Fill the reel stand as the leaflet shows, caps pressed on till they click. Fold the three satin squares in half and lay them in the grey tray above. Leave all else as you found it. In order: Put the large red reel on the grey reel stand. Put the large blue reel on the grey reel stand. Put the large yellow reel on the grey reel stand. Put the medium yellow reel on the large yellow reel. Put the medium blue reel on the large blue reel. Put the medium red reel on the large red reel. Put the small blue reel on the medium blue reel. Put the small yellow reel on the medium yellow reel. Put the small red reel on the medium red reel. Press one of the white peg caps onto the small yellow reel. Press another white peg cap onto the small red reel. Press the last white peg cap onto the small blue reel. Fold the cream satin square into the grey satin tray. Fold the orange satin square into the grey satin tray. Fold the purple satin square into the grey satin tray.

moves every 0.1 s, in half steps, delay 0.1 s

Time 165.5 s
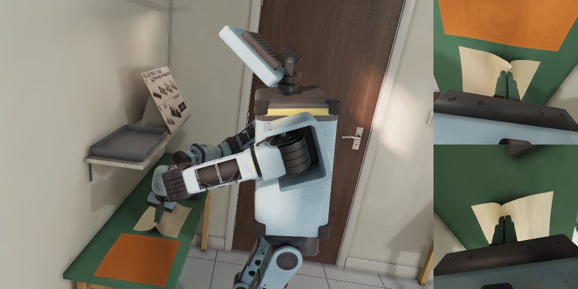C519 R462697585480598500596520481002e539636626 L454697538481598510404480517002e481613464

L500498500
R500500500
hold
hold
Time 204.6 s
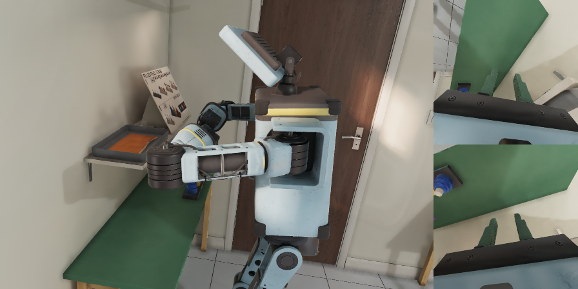C519 R474637566451587503480492402038e519595639 L472636514451585519413454483036e475585430

R496536501484526500500 L500536500508496499500
R498536500484526500500 L502536500508496499500
R496536499482528501503 L502538498508494501500
R496536499482528501500 L502536500508496501500
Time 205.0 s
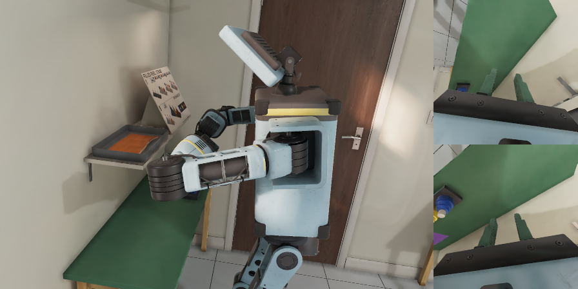C519 R473645566451587502461480410038e522601639 L472643514451584523413456477038e477592428

R498536498482526501500e512522500 L500536500508496499503
R498536500482526501500e512520500 L500536500508496499500
R496536501484526500500 L502536500508494499503
R496534501484526500500 L502534500508494499500
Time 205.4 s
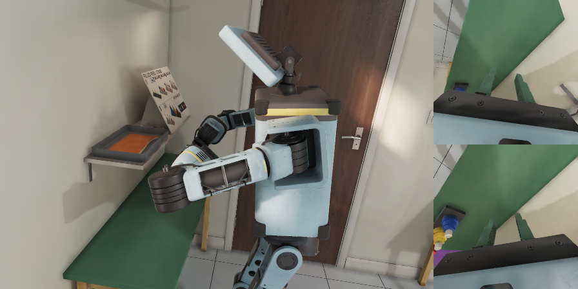C519 R473653566451587500443468424041e524607639 L472651514450583526414457472042e479598426

R496532501484526500500 L502532500506496501500
R496530501486524500503 L502530500506496501500
R498528500488520500500 L502528502506498499500e507514495
R498524500488518500500 L500524500506498499500
